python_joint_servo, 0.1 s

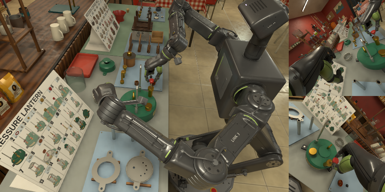R joints 111 32 -98 128 68 -79 89, 408 -45 178, 0 1 -100, 98 18 0, 10, tips 15 29 124, 15 65 126, 6 45 63, -10 43 56, -22 42 50. L joints 91 53 -78 80 129 -59 -47, 563 191 246, 14 -34 -93, -37 85 -37, 28, tips 16 -17 107, 16 -76 108, 6 -44 74, -10 -40 66, -21 -39 59. Torso joints 342. Base. Camera 408 705 808, 3 -71 -71, -99 -9 5
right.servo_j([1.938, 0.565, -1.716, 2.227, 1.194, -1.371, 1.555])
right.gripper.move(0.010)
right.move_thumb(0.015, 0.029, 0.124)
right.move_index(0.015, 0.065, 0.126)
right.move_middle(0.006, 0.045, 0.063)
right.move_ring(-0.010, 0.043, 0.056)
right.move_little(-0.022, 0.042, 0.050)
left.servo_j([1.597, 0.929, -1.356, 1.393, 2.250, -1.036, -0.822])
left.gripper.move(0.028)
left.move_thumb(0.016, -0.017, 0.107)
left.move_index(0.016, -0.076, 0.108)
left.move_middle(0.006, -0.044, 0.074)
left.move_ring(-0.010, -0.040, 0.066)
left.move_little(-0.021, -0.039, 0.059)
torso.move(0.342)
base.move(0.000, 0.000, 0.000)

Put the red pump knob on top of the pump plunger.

right.servo_j([1.936, 0.565, -1.717, 2.229, 1.191, -1.371, 1.557])
right.gripper.move(0.000)
right.move_thumb(0.016, 0.040, 0.121)
right.move_index(0.017, 0.054, 0.123)
right.move_little(-0.021, 0.041, 0.051)
left.move_little(-0.022, -0.039, 0.060)
